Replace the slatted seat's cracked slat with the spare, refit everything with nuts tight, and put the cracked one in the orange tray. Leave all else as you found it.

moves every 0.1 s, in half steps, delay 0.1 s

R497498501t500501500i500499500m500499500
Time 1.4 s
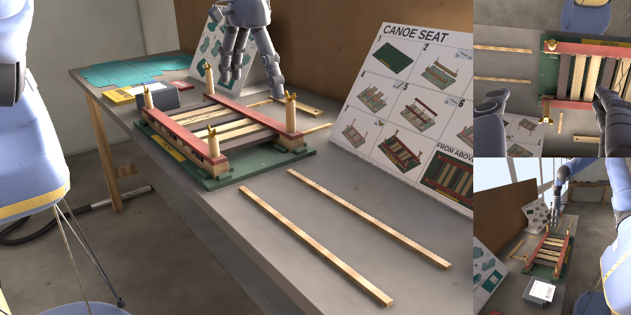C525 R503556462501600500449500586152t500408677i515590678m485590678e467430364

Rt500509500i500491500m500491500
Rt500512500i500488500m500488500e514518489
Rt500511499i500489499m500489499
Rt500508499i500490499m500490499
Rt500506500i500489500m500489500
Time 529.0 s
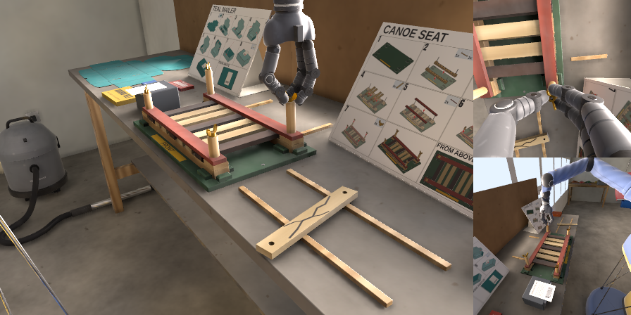C525 R524568471500600500595500532003t500483675i515502675m485515679e497457369

hold
R496498498
hold
Rt500512495i500503502m500478490
Rt500504498i500501500m500492497
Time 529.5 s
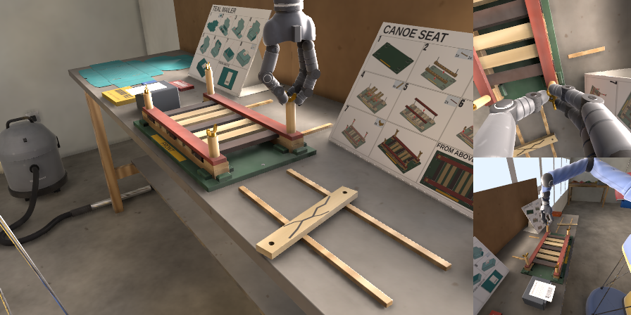C525 R524568471500600500597500523004t500482675i515503675m485515680e497458369

Rt500499500m500501500
Rt500498500i500502500m500502500
Rt500497500i500504500m500503499
Rt500496500i500505500m500503499
Rt500487501i500522502m500513499
Rt500485501i500524503m500516499
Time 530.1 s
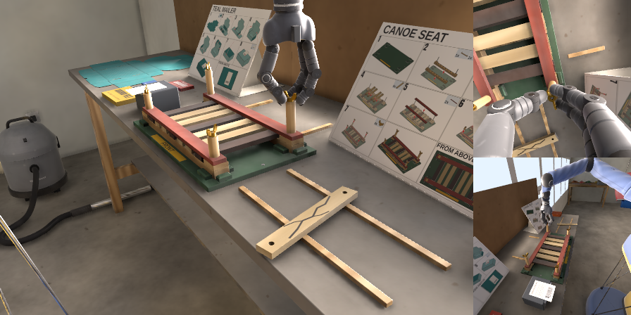C525 R524568471500600500597500522012t500478676i515506674m485520679e497458369

R497498501500498500500t500490500i500530502m500511499
Rt500497500i500514501
Ri500504501
hold
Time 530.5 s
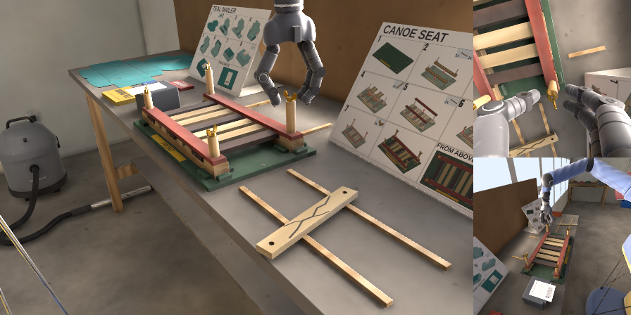C525 R524568471500600500597500523044t500466676i515534677m485532678e497458369

hold
R497496501500508500500t500503500i500497500m500496500
R497496501501514498500t500504500i500495500m500495500
R496498505501518498500t500504500i500495500e521556492
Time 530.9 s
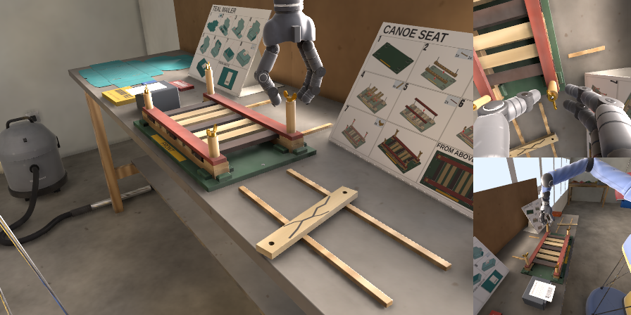C525 R524568471500600500598500521042t500467676i515532678m485532678e497458369

R497498501500518500500t500504500i500495500m500495500e532594486
Rt500504500i500495500m500495500e524574489
Rt500504500i500495500m500495500
Rt500504500i500495500m500495500
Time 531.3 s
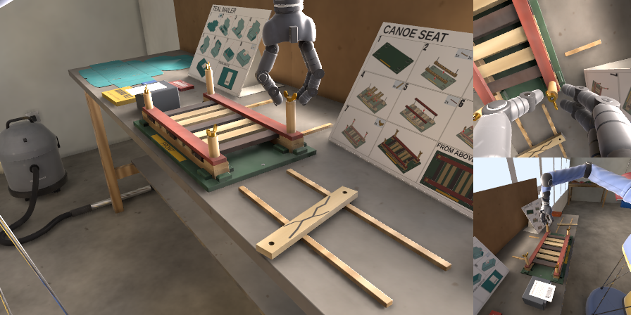C525 R524568471500600500599500510029t500473676i515525678m485525678e502470367

Rt500504500i500495500m500495500
Rt500504500i500495500m500495500
Rt500504500i500495500m500495500
Rt500504500i500495500m500501500
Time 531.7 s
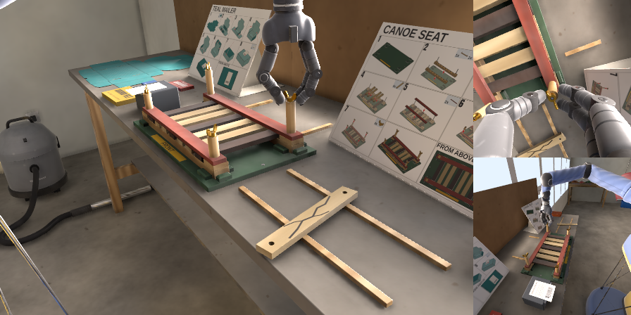C525 R524568471500600500599500511019t500478676i515519678m485520678e501470367

Rt500504501i500495500m500501500
Rt500499500i500495500
Ri500495500
Ri500495500
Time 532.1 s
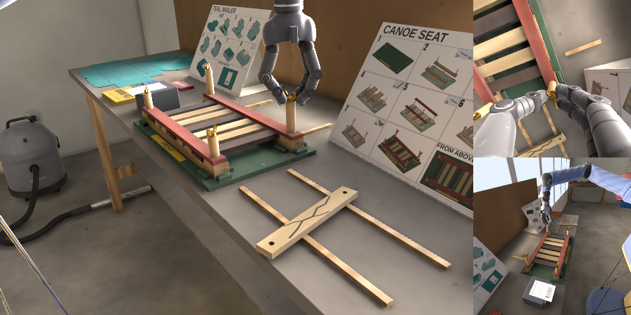C525 R524568471500600500599500511014t500481677i515514678m485520678e501470367

Ri500495500
Rt500501499i500499499m500498499
Rt500507498i500495497m500494498
Rt500504498i500499498m500496498
Rt500495500i500510500m500505500
Rt500487501i500519501m500512500
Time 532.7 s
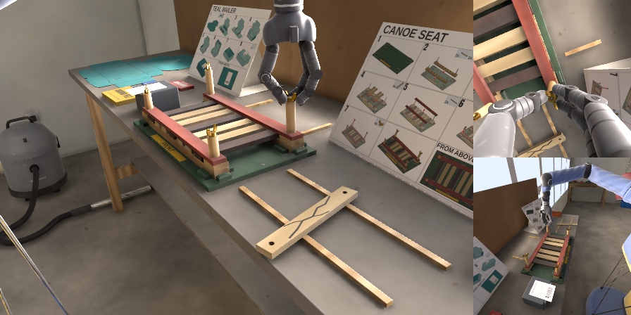C525 R524568471500600500599500511012t500480675i515511677m485520677e502470367

Rt500486501i500521501m500512500
hold
R497496501
R497496501500472500500
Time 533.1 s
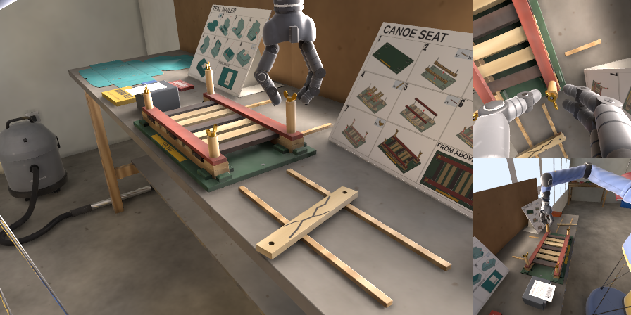C525 R524568471500600500599500511042t500467676i515531678m485531678e501470367

R497496501500432500500
R497496501500408500500
R497496501500402500500e497488503
R497496501500400500500
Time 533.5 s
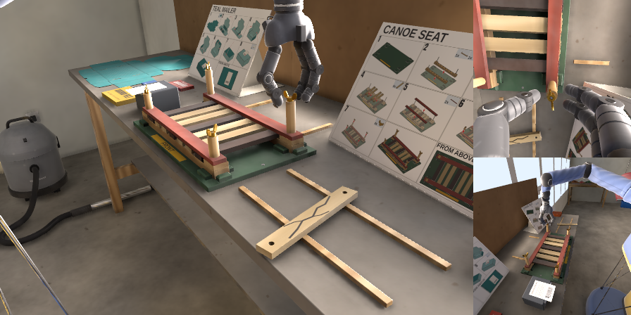C525 R524568471500600500578500563043t500467676i515532678m485532678e501468367

R497496501500400500500e495484502
R496498498500398500500
R497496501500398500500e495486502
R497496501500398500500
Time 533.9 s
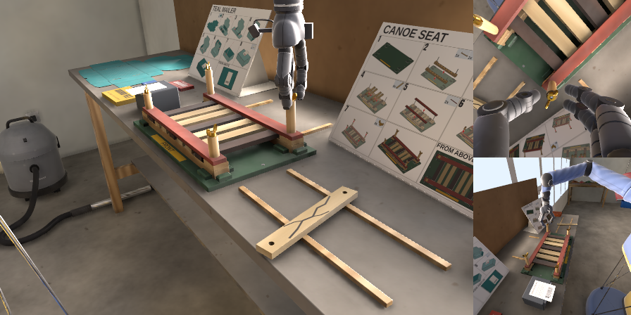C525 R524568471500600500516500599043t500467676i515532678m485532678e500465368

R497496501500400500500e495484507
R496498500499400502500
R497496501500400500500e495484507
R497498501500400500500
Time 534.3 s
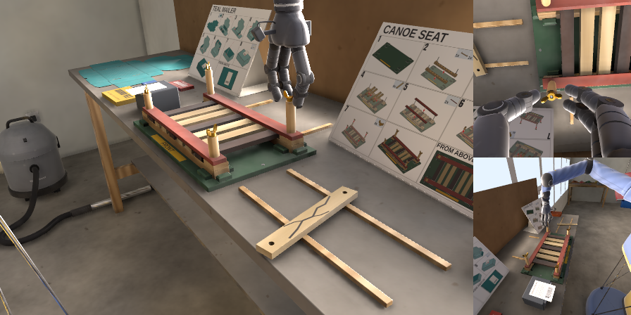C525 R524568471500600499446501584043t500467676i515532678m485532678e498461369

R497498501502400501500e494484504
R496498500502400501500
R498496499500400500500
R498496499500428500500
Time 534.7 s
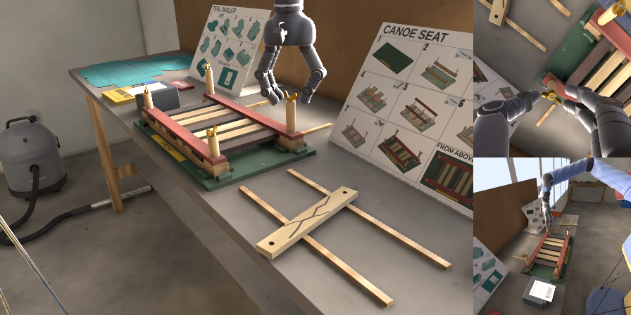C525 R524568471500600500404500528043t500467676i515532678m485532678e497457369

R497496501500468500500
hold
Re500498504
hold
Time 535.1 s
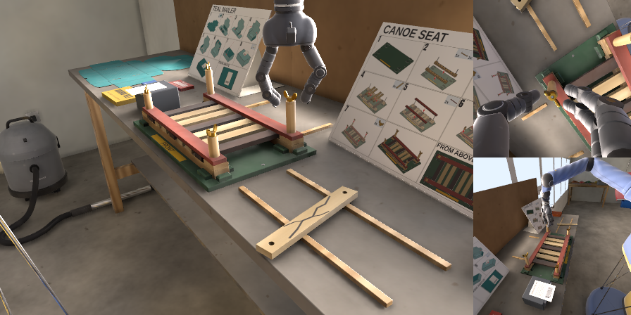C525 R524568471500600500401500514043t500467676i515532678m485532678e497456369

hold
R497498501500460500500t500501500i500499500
R497498501500418500500t500504500i500495500m500496500e495486507
R497496501500400500500
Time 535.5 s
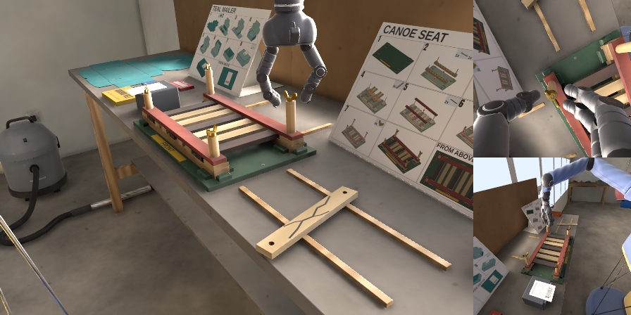C525 R524568471500600500400500495042t500467676i515532678m485532678e496455370

R496496500500400500500t500504500i500495500
R498498499500426500500t500504500i500495500m500496500e494488504
R498496499500462500500t500504500i500496500
Rt500504500i500495500m500496500
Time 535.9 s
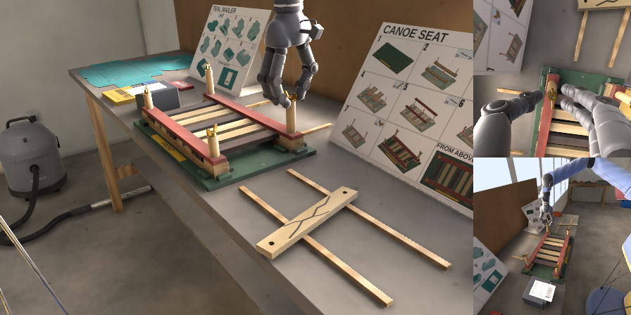C525 R524568471500600499421500438030t500473676i515525678m485526677e494450371

Rt500504500i500496500m500496500
Rt500504500i500496500
Rt500504500i500495500m500496500
Rt500504500
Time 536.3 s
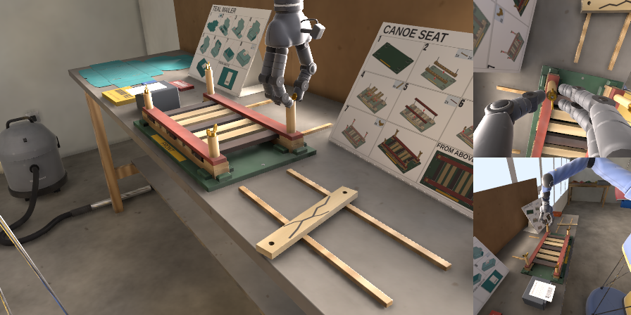C525 R524568471500600499421500438020t500478676i515520678m485522677e494450371

Rt500504500i500495500m500496500
Rt500504500i500495500m500496500
R497498501t500499500i500495500
Rt500498500i500495500m500496500
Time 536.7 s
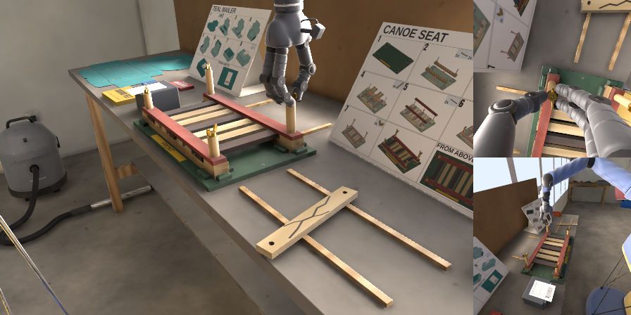C525 R524568471500600500421500438012t500481676i515514678m485518677e494450371

Ri500495500
R497498501500522500500i500495500m500496500
R497498501500554500500i500501500m500496501
R497498501500576500500e509522493
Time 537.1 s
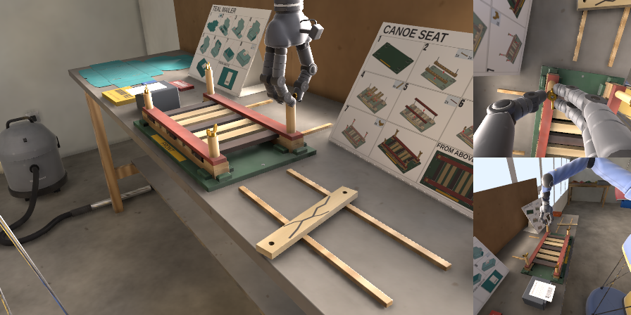C525 R524568471500600500415500447011t500479676i515510678m485514678e494451371

R497498501501582498500t500503499i500496499m500498499
R497496503501562498500t500511496i500490496m500492495
R497496501500530500500t500517493i500485494m500484492
Rt500518493i500486494m500482492
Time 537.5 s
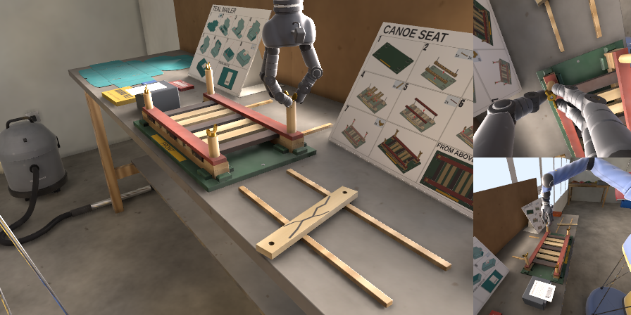C525 R524568471500600500400500492009t500481676i515508677m485517679e496455369

Ri500490496m500480491
Rt500515494
Rt500517493m500476489
Rt500518492i500497499
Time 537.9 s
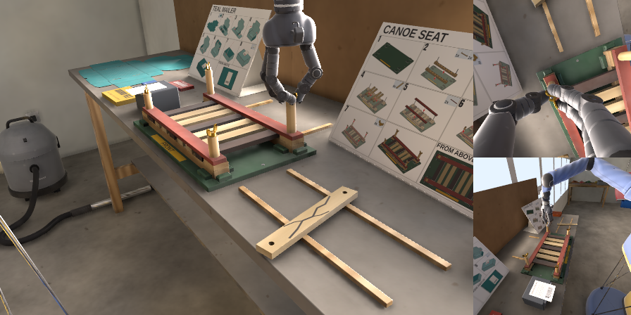C525 R524568471500600500400500494003t500483675i515501674m485517679e496455370

R497496501500500500500m500475488
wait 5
Ri500498500m500474487
hold
hold
Rt500512495i500499500m500481492
Rt500504499m500494498
Rt500499500i500501500m500501500
Rt500498500i500503500m500502500
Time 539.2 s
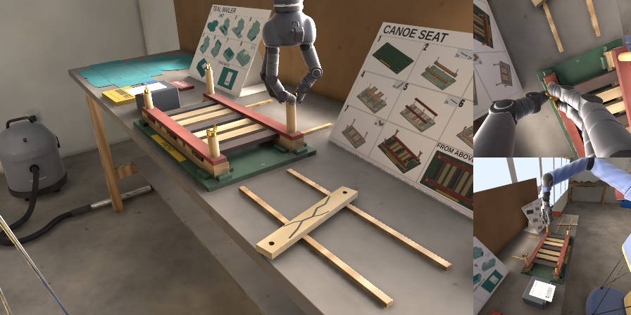C525 R524568471501600499400501493004t500483675i515501674m485518679e496454370

Rt500497500i500504500m500503500
Rt500496500i500506500m500504499
R495498502t500484501i500520502m500512498
R495494502t500484501i500533503m500512499
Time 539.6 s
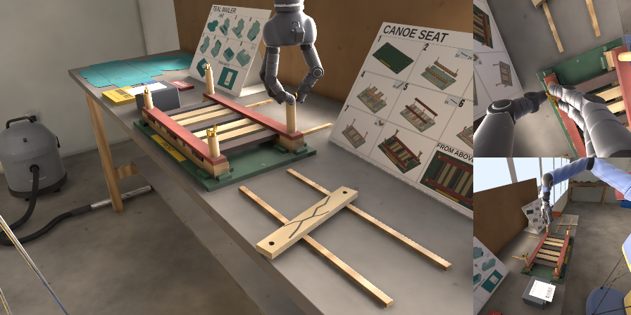C525 R524568471500600500400500494013t500478675i515506674m485523679e496455370

R497472501t500490501i500531503m500508500
R496448498500502500500i500514502m500503500e488474497
R486442492500510500500i500501501e480458491
R470452483500520500500t500501500e476454485
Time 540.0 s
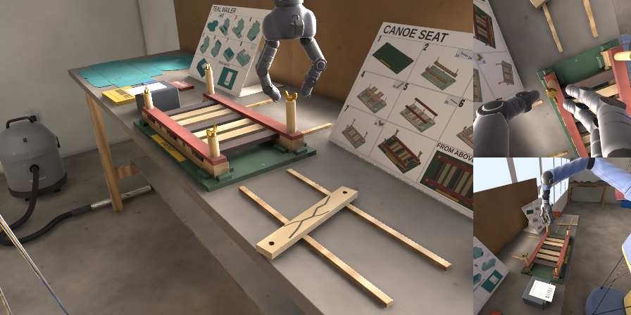C525 R524562471500600500400500495046t500465676i515536678m485532678e493449369

R454472471500534500500e483476469
R439488459500548500500e493502451
R423502447500564500500e497518436
R411506440500574500500e496522429
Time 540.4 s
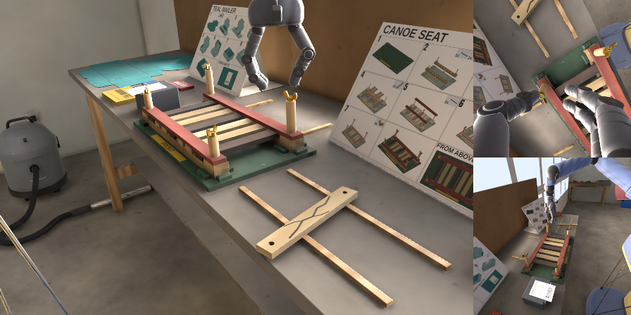C525 R514557464501600500403501523044t500466676i515533678m485532678e490447358

R409508439499574502500e487508434
R413508443499570502500e478490445
R429508457499554502500e483492458
R448506469499540502500
